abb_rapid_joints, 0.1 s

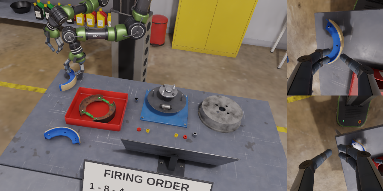R joints 5 -29 126 -36 -87 -104, 287 -299 994, 0 5 -100, -14 99 5, 15, tips 0 -16 146, 12 16 146, -12 15 147. L joints -50 9 85 -10 -111 -28, 365 -127 945, 9 -33 -94, -22 91 -34, 24, tips 0 21 146, 12 -20 147, -12 -20 146. Torso joints 820. Base. Camera 1256 656 1821, -69 -26 -67, -41 91 7
T_ROB_R: MoveAbsJ [5.2,-28.9,126.0,-36.1,-87.2,-104.4], vmax, fine, tool0;
T_ROB_R: g_MoveTo 14.7;
T_ROB_R: Set_thumb [0.0,-16.3,145.6];
T_ROB_R: Set_index [11.5,15.7,146.4];
T_ROB_R: Set_middle [-11.5,15.3,146.8];
T_ROB_L: MoveAbsJ [-50.3,8.7,84.6,-9.8,-110.8,-28.0], vmax, fine, tool0;
T_ROB_L: g_MoveTo 24.0;
T_ROB_L: Set_thumb [0.0,21.2,145.6];
T_ROB_L: Set_index [11.5,-19.9,146.7];
T_ROB_L: Set_middle [-11.5,-19.9,146.5];
Set_torso [820.5];
Set_base [0.0,0.0,0.0];

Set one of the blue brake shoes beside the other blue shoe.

T_ROB_R: MoveAbsJ [9.5,-32.5,127.5,-37.4,-81.4,-108.2], vmax, fine, tool0;
T_ROB_R: g_MoveTo 14.2;
T_ROB_R: Set_thumb [0.0,-16.3,144.9];
T_ROB_R: Set_index [11.5,15.0,146.3];
T_ROB_R: Set_middle [-11.5,15.2,146.9];
T_ROB_L: MoveAbsJ [-50.5,9.2,84.1,-9.2,-111.0,-27.5], vmax, fine, tool0;
T_ROB_L: g_MoveTo 24.3;
T_ROB_L: Set_thumb [0.0,21.3,145.6];
T_ROB_L: Set_index [11.5,-20.4,146.7];
T_ROB_L: Set_middle [-11.5,-20.4,146.4];
